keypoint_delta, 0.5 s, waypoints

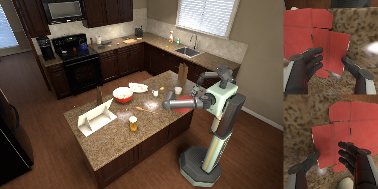R 714 1355 1822, -31 92 -25, -71 -40 -59, 46, tips 0 -36 145, 23 27 147, 0 28 147, -23 28 146. L 425 1354 1578, 31 91 27, -70 41 -58, 47, tips 0 37 145, 23 -28 146, 0 -28 146, -23 -28 146. Base. Camera 2303, 0 59 81, 100 0 0

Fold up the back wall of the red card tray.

R497502499486491486510502505t500518498i500500500m500501499r500500500 L502500503515493511492505492t500482498i500500500m500500500r500500500
